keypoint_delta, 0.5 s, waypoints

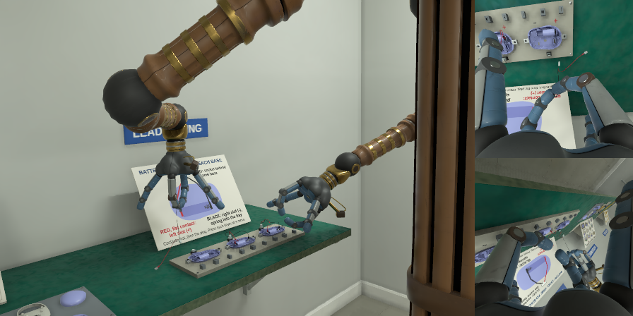R 130 350 1147, -80 55 -24, -52 -84 -16, 14, tips 0 -16 162, 142 0 161, 0 17 163, -146 0 157. L -191 297 1130, 0 100 -1, -15 -1 -99, 0, tips 0 8 164, 131 0 170, 0 -10 164, -129 0 170. Base. Camera 1302, -1 13 99, 100 4 0

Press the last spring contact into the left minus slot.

R500500499503503501498495499t500500500i503500497m500500500r500500501 L542556486497500494508500500t500497497i506500495m500505496r500500500 B500500500
